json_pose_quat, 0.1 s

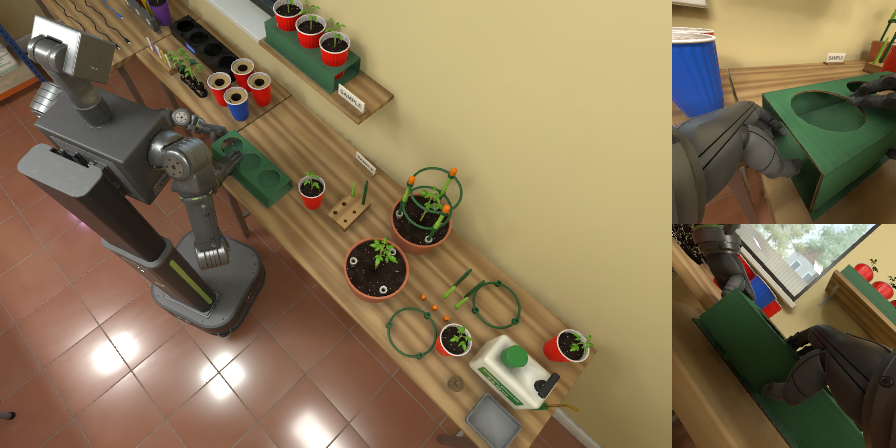R 322 -87 800, 58 -9 -81, 81 5 58, 70, tips 17 11 104, 19 93 103, 3 95 104, -11 91 102, -24 88 86. L 406 0 774, -33 -62 -71, -88 48 -1, 24, tips 14 -15 104, 13 -65 105, 5 -37 63, -8 -34 56, -18 -33 50. Base. Camera -323 -782 2091, 41 16 -90, 42 -91 3
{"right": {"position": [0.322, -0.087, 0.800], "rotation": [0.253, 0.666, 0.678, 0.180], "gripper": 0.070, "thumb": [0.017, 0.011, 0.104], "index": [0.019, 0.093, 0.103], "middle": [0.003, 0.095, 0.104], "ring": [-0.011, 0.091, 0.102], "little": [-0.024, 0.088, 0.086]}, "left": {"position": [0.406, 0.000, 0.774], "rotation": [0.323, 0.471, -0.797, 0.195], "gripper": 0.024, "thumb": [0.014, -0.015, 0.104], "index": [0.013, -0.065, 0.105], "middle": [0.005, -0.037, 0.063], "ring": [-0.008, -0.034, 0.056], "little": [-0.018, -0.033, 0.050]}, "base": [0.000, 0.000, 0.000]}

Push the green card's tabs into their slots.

{"right": {"position": [0.325, -0.089, 0.796], "rotation": [0.241, 0.669, 0.681, 0.172], "gripper": 0.055, "thumb": [0.016, 0.017, 0.103], "index": [0.018, 0.089, 0.105], "middle": [0.004, 0.090, 0.106], "ring": [-0.010, 0.090, 0.103], "little": [-0.024, 0.088, 0.085]}, "left": {"position": [0.402, -0.001, 0.763], "rotation": [0.322, 0.470, -0.799, 0.191], "gripper": 0.036, "thumb": [-0.004, -0.005, 0.101], "index": [0.011, -0.070, 0.105], "little": [-0.017, -0.033, 0.049]}}
